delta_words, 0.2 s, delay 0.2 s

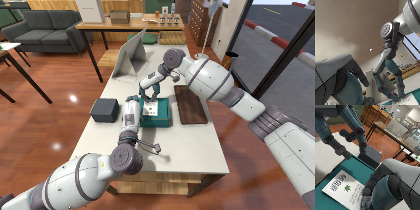R -41 478 492, -1 100 0, -100 -1 -2, 4, tips 24 47 152, 30 71 154, 6 71 154. L -97 421 390, -5 53 84, 11 84 -53, 16, tips 21 -32 153, 23 -84 155, 9 -54 93. Base. Head 0 47. Camera 1373, 0 73 68, 100 0 0

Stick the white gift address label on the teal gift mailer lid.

R right 3 up 1 near 31 cw 1 open 7t498495501i500502501m500501501 L left 70 up 23 away 48 tipnear 11 cw 9 tipleft 3 open 6t500505500i499495500m500500500 B500500500 E499500
